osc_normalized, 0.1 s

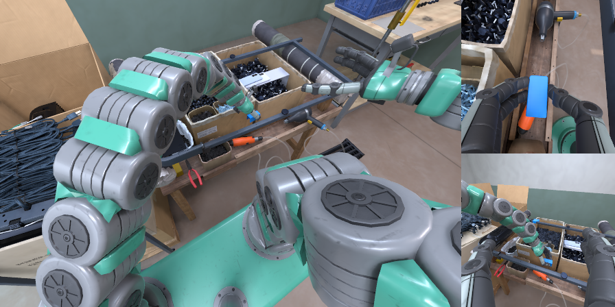R 230 -433 1222, 94 25 -22, 27 -96 8, 126, tips 0 -75 146, 12 74 147, -12 74 147. L 466 -446 873, -4 -58 -81, -100 -2 6, 20, tips 0 19 144, 12 -19 146, -12 -19 146. Camera 10 -37 1478, 46 -29 -84, -53 -85 0

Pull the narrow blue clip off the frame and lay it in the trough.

[0.000, 0.000, 0.000, 0.000, 0.000, 0.000, -1.00, 0.000, 0.000, 0.000, 0.000, 0.000, 0.000, 0.000, 0.000, 0.000, -0.005, -0.099, -0.111, 0.000, 0.000, 0.000, 0.91, 0.000, 0.000, 0.000, 0.000, 0.000, 0.000, 0.000, 0.000, 0.000]
